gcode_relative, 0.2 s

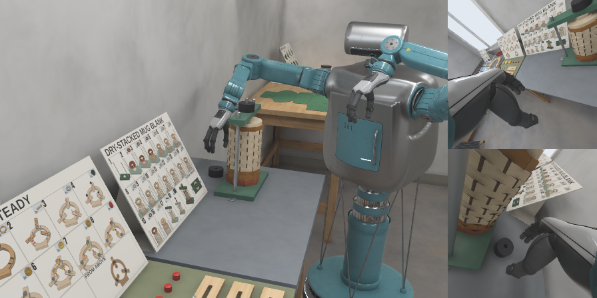R 578 -299 101, 0 0 -100, 97 23 0, 67, tips 15 6 124, 21 88 125, 4 88 125. L 417 180 303, 0 0 -100, -100 0 0, 63, tips 15 -8 124, 21 -86 126, 5 -86 126. Base. Camera 1641 1019 652, -60 -73 -31, -78 63 4

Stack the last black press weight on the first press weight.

T1 G91 G1 X15.2 Y13.9 Z-26.6 A-0.1 B0.0 C4.0 S67.1
T2 G91 G1 X0.0 Y0.0 Z0.0 A0.0 B0.0 C0.0 S63.4
